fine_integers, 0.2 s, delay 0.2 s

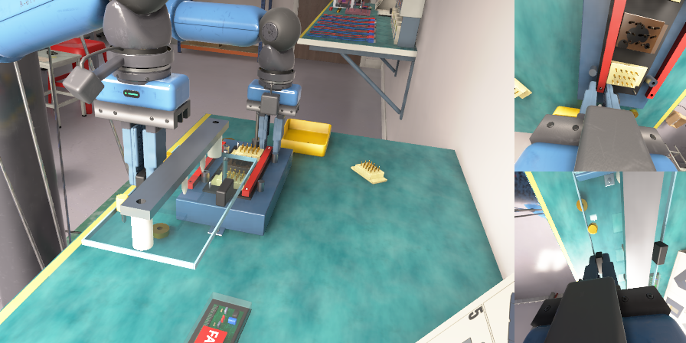R 322 -249 162, 0 0 -100, 100 3 0, 11. L 392 126 61, 0 0 -100, -100 -3 0, 17. Base. Camera 565 -693 425, -21 87 -45, 96 26 6
32154,-24945,16212,21907,22488,-47,1136,39224,12638,6078,-22532,21876,10,1698,0,0,0

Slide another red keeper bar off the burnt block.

32148,-24929,16361,21871,22456,32,0,39205,12650,6368,-22529,21869,-17,0,-8,-4,-1
